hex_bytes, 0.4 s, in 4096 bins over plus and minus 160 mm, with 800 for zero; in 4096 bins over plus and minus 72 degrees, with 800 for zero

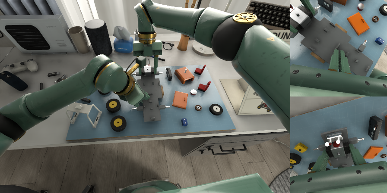R 11 390 400, 3 94 -34, 100 0 6, 55. L 2 396 270, 48 84 26, 48 0 -88, 4. Base. Head -9 56. Camera 460, 0 83 56, 100 0 0

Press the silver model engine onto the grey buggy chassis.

8137FE82F800800800973800800800800800800EFF800800800800800
